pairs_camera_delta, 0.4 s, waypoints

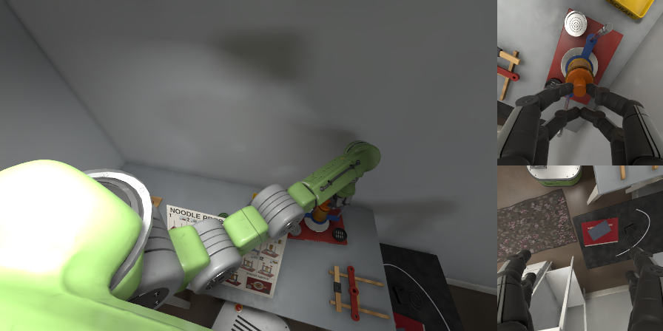R 576 529 345, 0 64 77, 46 -68 57, 126, tips 18 -74 147, 18 74 147, -18 74 147, -18 -74 147. L 322 133 743, 0 64 77, -25 -74 62, 13, tips 18 13 146, 18 -15 146, -18 -6 143, -18 7 143. Base. Head 28 50. Camera 867, 0 -64 -77

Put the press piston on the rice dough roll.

R: position x=+0 y=+0 z=+0 rotation rx=+0.0 ry=-0.1 rz=+0.0 middle middle_x=+0 middle_y=+0 middle_z=+0 ring ring_x=+0 ring_y=+0 ring_z=+0 | L: position x=+0 y=+7 z=+8 rotation rx=+0.1 ry=+0.1 rz=+0.0 grip=-13 thumb thumb_x=+0 thumb_y=-8 thumb_z=-3 index index_x=+0 index_y=+12 index_z=-5 middle middle_x=+0 middle_y=+3 middle_z=-2 ring ring_x=+0 ring_y=-4 ring_z=-1 | base forward=+0 left=+0 turn_left=+0.0 | head pan=-0.1 tilt=+0.0
